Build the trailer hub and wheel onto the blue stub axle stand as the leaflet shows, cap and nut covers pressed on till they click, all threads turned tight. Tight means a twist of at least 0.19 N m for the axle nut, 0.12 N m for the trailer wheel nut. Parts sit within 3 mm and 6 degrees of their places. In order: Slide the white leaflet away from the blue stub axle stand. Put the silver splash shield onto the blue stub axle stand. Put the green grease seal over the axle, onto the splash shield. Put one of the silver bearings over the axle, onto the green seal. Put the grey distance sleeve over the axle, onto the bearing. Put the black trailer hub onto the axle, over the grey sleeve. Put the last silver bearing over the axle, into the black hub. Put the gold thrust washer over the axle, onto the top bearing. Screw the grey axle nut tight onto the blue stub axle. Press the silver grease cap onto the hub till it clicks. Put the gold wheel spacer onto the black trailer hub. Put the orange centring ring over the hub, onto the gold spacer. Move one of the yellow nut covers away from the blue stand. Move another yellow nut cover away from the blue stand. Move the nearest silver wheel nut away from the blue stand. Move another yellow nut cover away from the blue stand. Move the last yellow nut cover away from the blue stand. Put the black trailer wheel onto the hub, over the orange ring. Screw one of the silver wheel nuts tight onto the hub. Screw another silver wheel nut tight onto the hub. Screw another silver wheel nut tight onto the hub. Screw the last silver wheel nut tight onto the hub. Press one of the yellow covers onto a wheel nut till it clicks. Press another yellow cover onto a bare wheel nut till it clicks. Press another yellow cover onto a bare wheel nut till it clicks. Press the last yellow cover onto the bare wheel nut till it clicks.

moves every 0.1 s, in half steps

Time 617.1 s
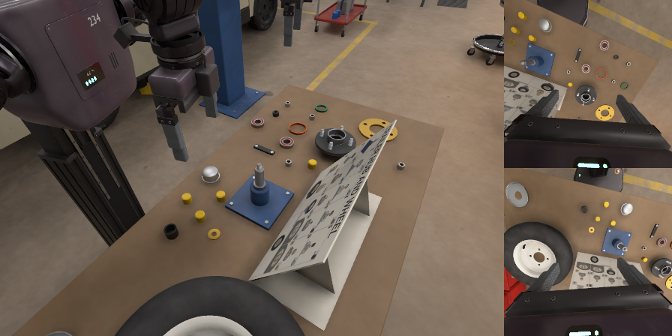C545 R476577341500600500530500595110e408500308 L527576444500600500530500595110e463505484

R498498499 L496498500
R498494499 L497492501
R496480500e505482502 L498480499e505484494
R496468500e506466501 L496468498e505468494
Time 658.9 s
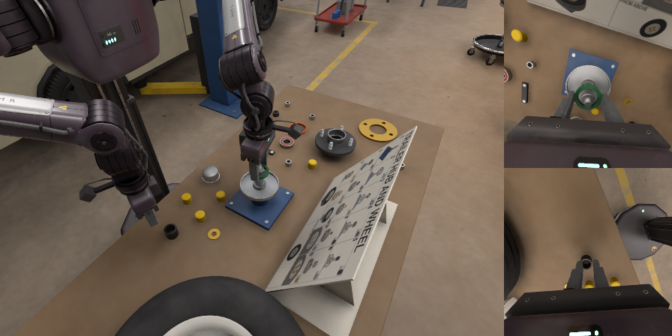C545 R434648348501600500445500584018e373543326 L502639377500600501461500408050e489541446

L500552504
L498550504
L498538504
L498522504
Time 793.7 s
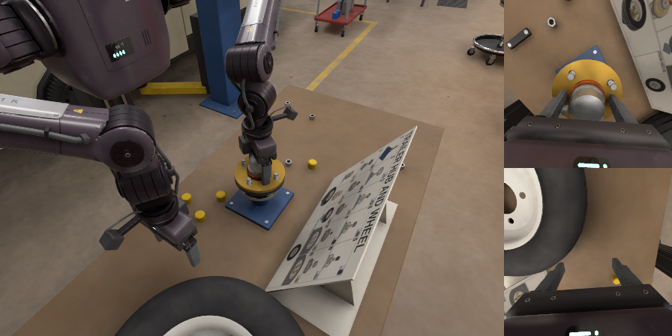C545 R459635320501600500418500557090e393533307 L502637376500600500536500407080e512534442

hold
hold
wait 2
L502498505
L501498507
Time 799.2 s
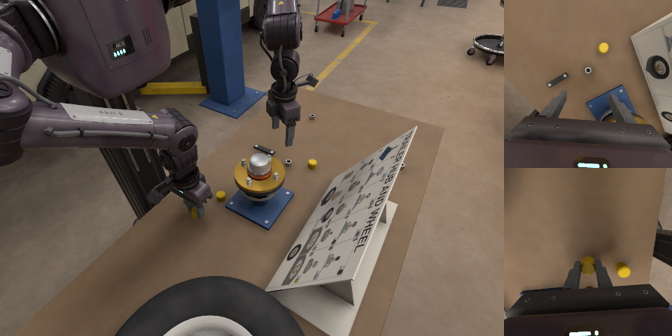C545 R457660361501600500418500558026e419548314 L520636411500600499536500407080e518530477

R437482465500494500500e422504463
R418494452500492500500e400510459
R419504455500494500500e398518469
R437512465500494500500
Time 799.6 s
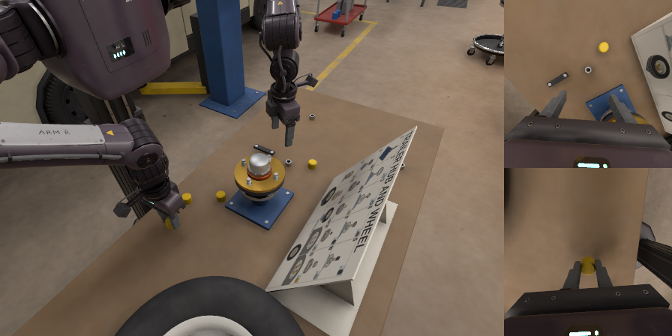C545 R441659351501600501416500554026e399550307 L519635411500600500536500407080e518530477

R463522481e457518494
R485528493e482530501 L501502503
R498518499e496520500
Re502506501
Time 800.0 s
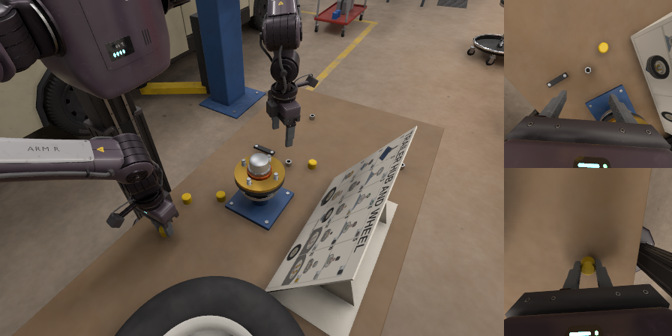C545 R438664349501600501415500553026e392554306 L520636411500600500536500407080e518530476

hold
hold
hold
R499500502
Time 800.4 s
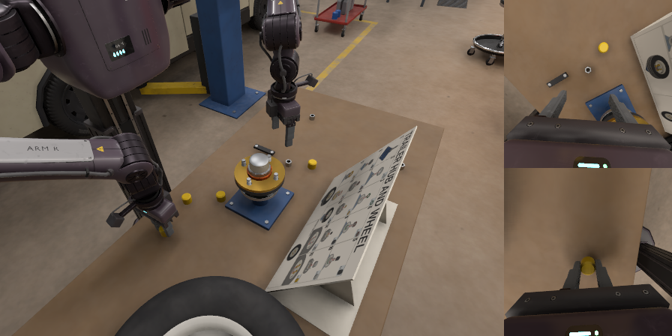C545 R438664349501600501415500553026e392554306 L519636411500600500536500407080e518530476

R501500503
R501500503
hold
hold
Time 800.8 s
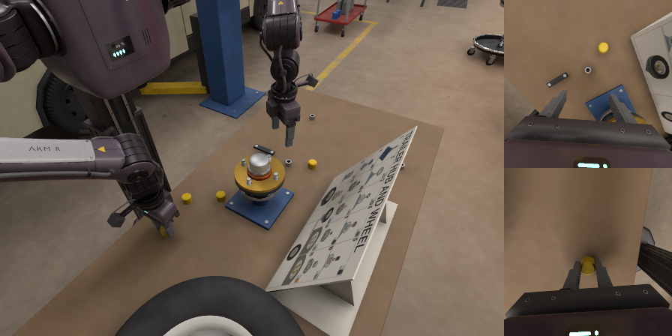C545 R439664350501600501415500553026e393555306 L520636411500600500536500407080e518530476

R499508502
R497516501
R497514501
R497508501
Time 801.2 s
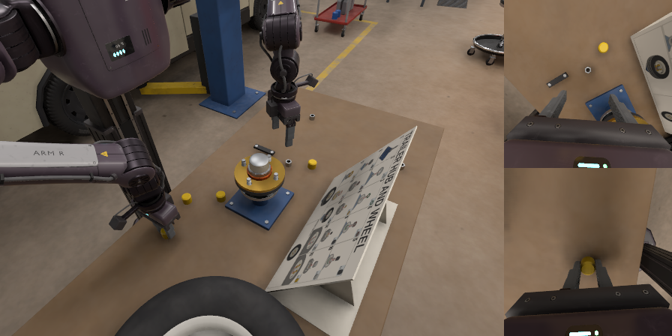C545 R438667350501600501415500553026e393556306 L520636411500600500536500407080e518530476

R499502502
hold
hold
R499498502500500500522
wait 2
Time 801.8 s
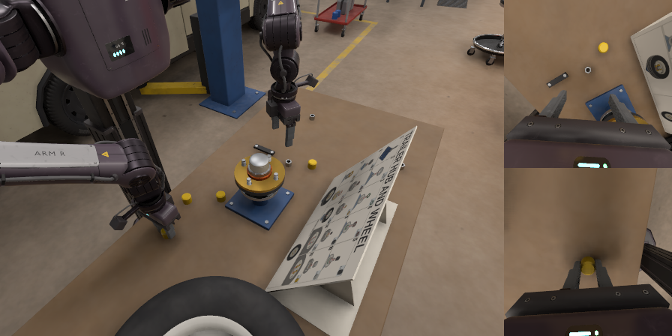C545 R439667350501600501415500553033e393556306 L520636411500600500536500407080e518530476

hold
hold
hold
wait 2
R497476501
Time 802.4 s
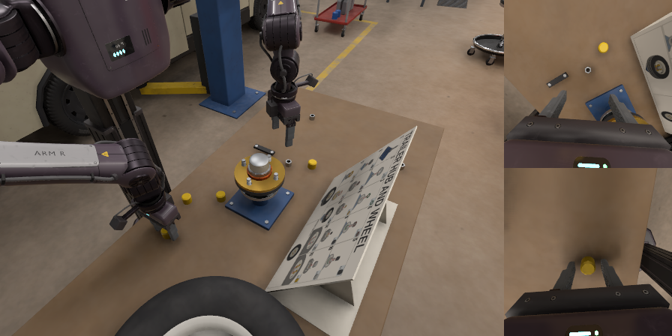C545 R438666350501600501415500553048e393556306 L520636411500600500536500407080e518530476

R498454504
R502450514
R508456532
R520466564
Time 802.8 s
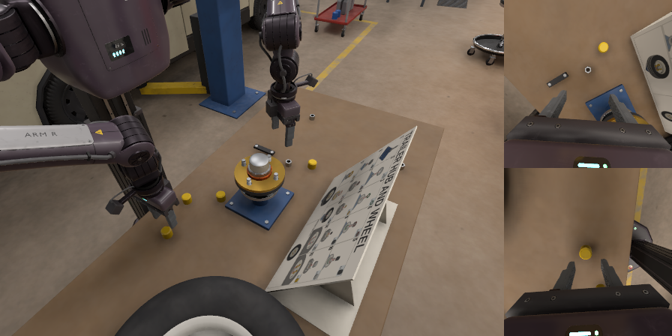C545 R440656354501600501415500553048e393552306 L519635411500600500536500407080e518530476

R529474592e599504523
R529486601e612506533
R526494593
R517504569
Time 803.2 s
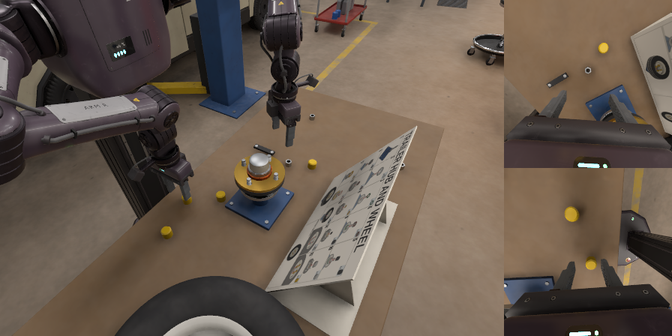C545 R446654375501600500415500553048e415554313 L520636411500600500536500407080e518530477

R510510542
R503508519
hold
hold
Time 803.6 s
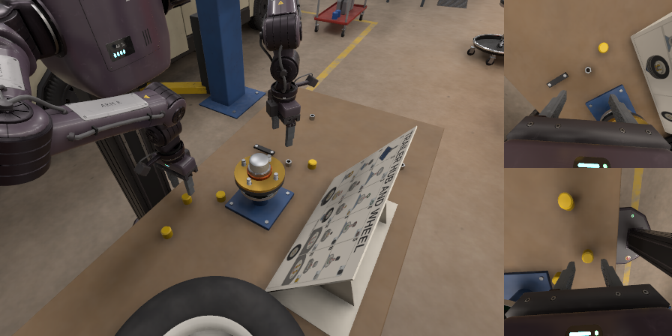C545 R447655378501600500415500553048e421557316 L520636411500600500536500407080e518530477

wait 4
R498498499
hold
hold
hold
R497516501
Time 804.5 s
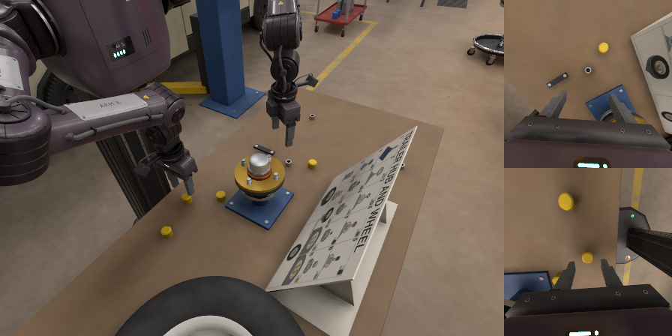C545 R447655378501600501415500553048e421557316 L520636411500600500536500407080e518530477

R497534501
R497540501
R500538500
R500534500
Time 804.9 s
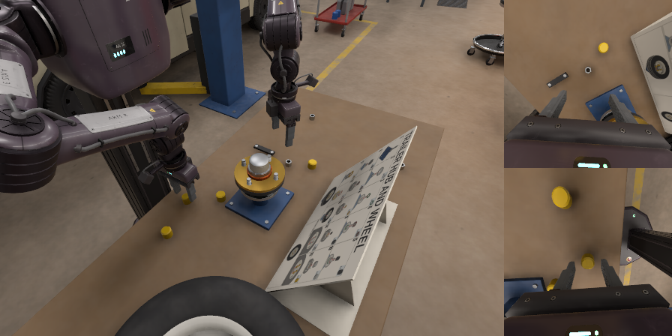C545 R447663378501600500415500553048e421562317 L520636411500600500536500407080e518530477

R497526501500502500500
R497514501
hold
hold
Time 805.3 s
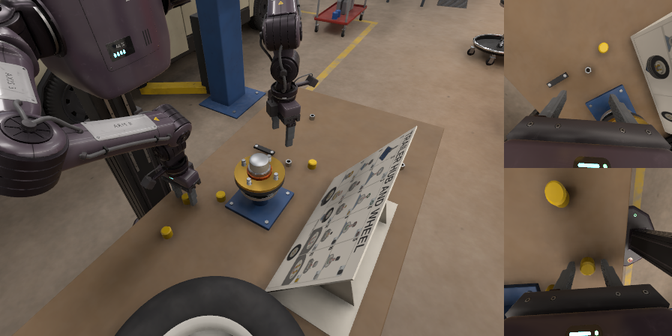C545 R447667378500600501415500553048e421564317 L520636411500600500536500407080e518530477

R498498499500500500468
hold
hold
hold
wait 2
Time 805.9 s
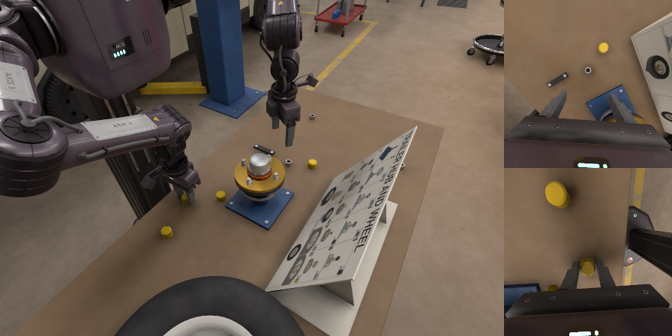C545 R447667378500600501415500553027e421564317 L520636411500600500536500407080e518530477

hold
hold
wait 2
R499476502
R495456498
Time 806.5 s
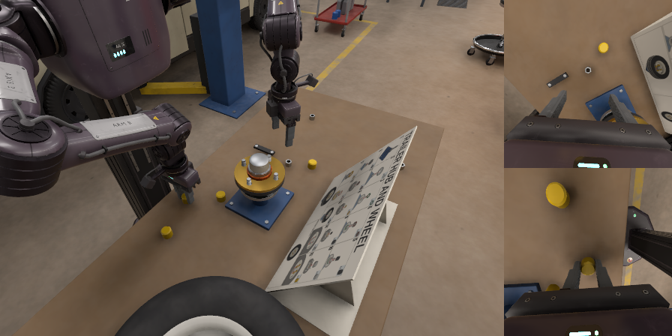C545 R447665378500600501415500553027e421563317 L520636411500600500536500407080e518530477

R475460482e475468478
R455476464e449474468
R440492449500498500500e422482463
R436506447e416488467
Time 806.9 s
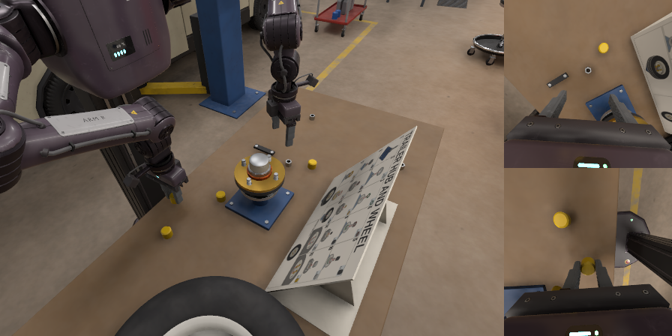C545 R439659371500600500415500553027e410557311 L520636411500600499536499407080e518530477

R457520465
R481528485
R495520498
R499506502
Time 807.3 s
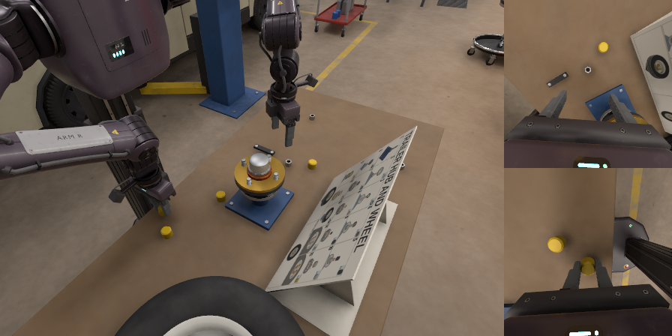C545 R433664366500600501415500553027e402559308 L519636411500600500536500407080e518530476

hold
hold
R497506501
R497516501
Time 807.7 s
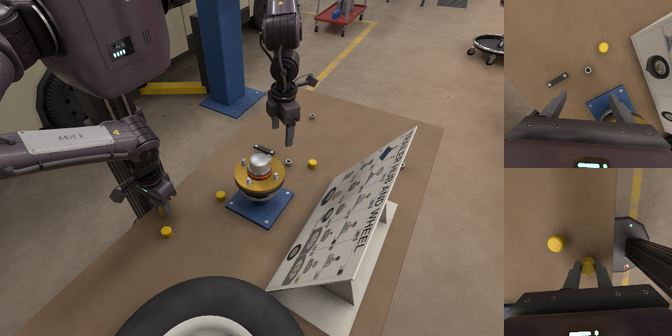C545 R433665366500600501415500553027e403559308 L519636411500600500536500407080e518530477

R499514502
R499506502
hold
R497500501
hold
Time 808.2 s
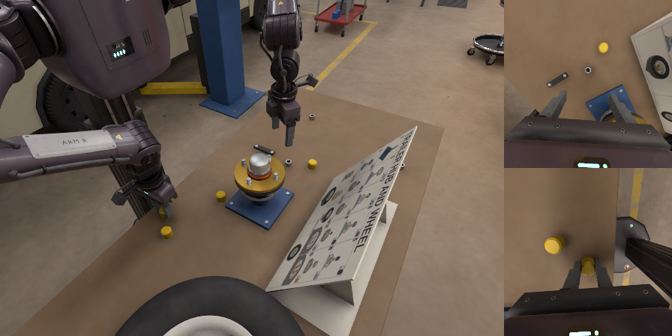C545 R433667366500600501415500553027e403560309 L520636411500600500536500407080e518530477

hold
R500500500500500500521
hold
hold
hold
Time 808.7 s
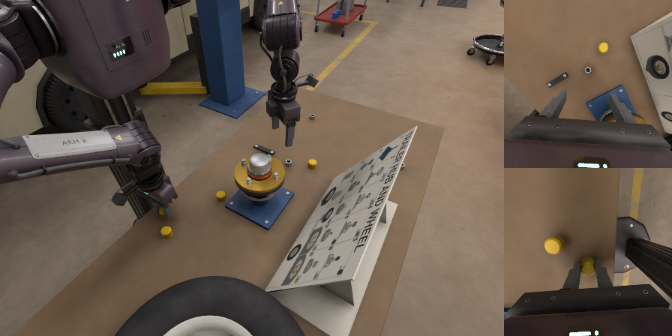C545 R433667366500600501415500553032e403560309 L520636411500600500536500407080e518530477

R497498501
hold
hold
hold
R499484502 L513520506500492500463
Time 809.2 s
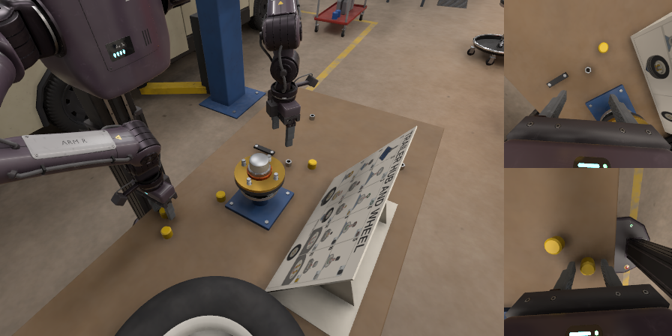C545 R433667366500600501415500553048e403560309 L520636411500600500536500407080e518530477

R499466502 L526546512500484500460
R499454502 L531574514500476500500
R499448502 L527588512498472499500e510564493
R497456501 L516574507500478500500e507558490
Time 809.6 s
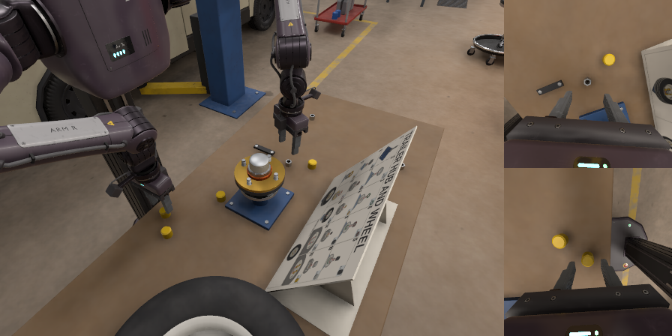C545 R433658366500600501415500553048e401556308 L526650413500600500551500414052e520540476

R497470501 L505548504500486500500
R498486499 L499522502
R497496501 L497506501
hold
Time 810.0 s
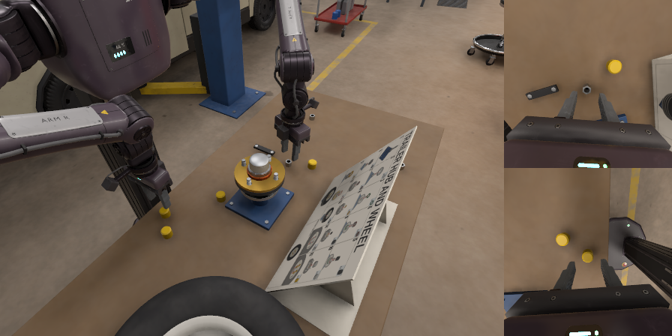C545 R433654366500600501415500553048e401554307 L527657414500600500556500417040e520545474

hold
hold
hold
L498518504
L498536505500502500500
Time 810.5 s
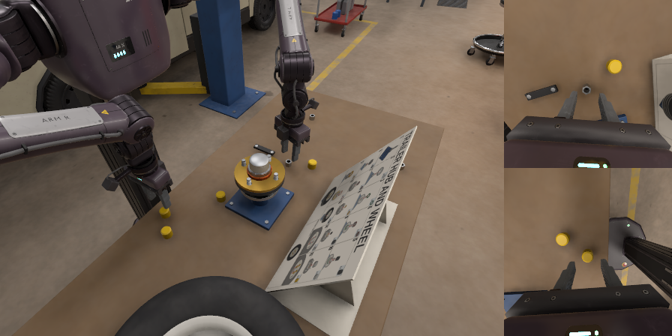C545 R433654366500600501415500553048e401554307 L527659414500600500556500417040e520546474

L498540505500504500500
L499530502
L499516502
L497504501
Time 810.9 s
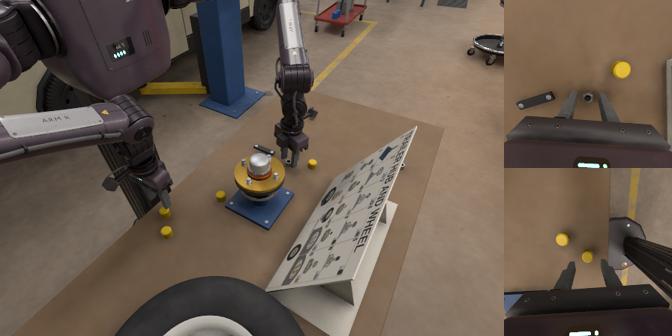C545 R433654366500600501415500553048e401554307 L527666414500600500554500416040e520550473

hold
L497498501500500500469
hold
hold
hold
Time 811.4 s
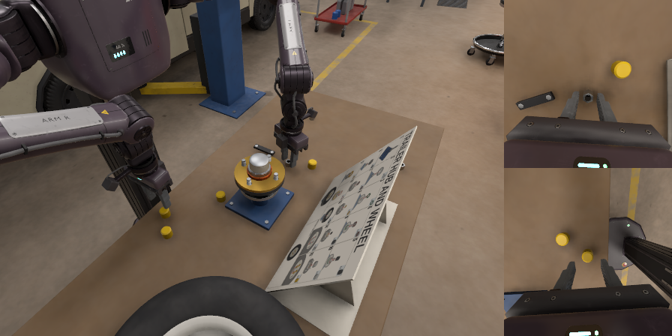C545 R433654366500600501415500553048e401554307 L527666414500600500554500416026e520550473

hold
hold
hold
hold
L497478501e500506511
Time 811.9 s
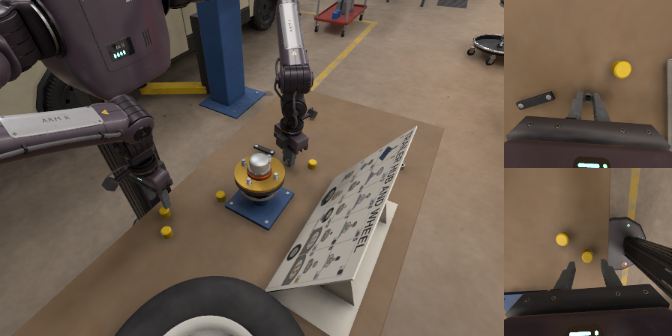C545 R433654366500600501415500553048e401554307 L527665414500600500554500416018e520550473

L501460503e499502526
L510460516498502499500e500490529
L523470532500506500500e501488531
L543482555500508500500e496488542
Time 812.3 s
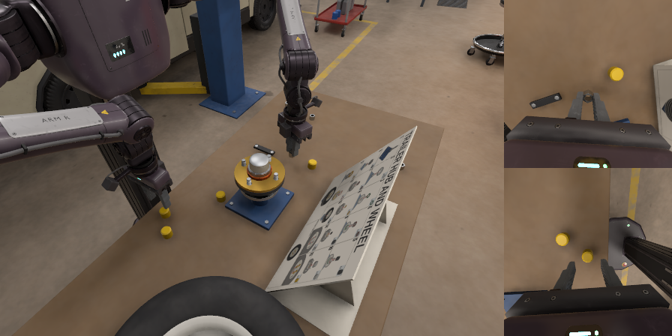C545 R433654366500600501415500553048e401554307 L530658419500600499552499415018e520548480

L557496574500508500500e494490548
L554504570500508500500
L542512554500508500500
L523522532
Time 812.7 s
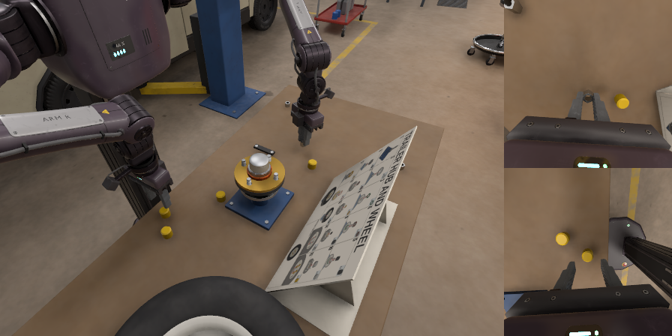C545 R433654366500600501415500553048e401553307 L541660432499600499547499412018e519547489

L508526512501502498500
L499516502
L498504499
hold
hold
